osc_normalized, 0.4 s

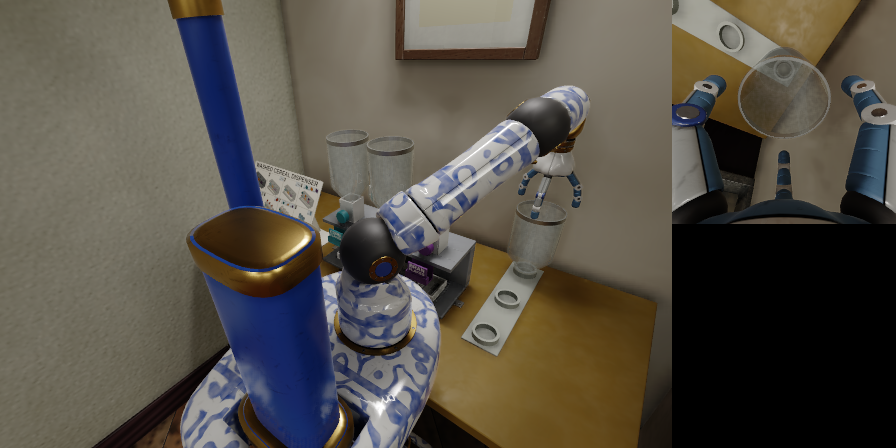R 634 -178 251, 0 0 -100, 100 -8 0, 137, tips 0 -77 147, 66 38 147, -66 38 147. Base. Camera -323 -253 716, 65 56 -52, 61 -79 -8

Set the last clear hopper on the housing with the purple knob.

[0.002, 0.006, -0.102, 0.000, 0.000, 0.000, -0.80, 0.000, 0.027, -0.001, -0.024, -0.013, -0.001, 0.022, -0.011, -0.001, 0.000, 0.000, 0.000]
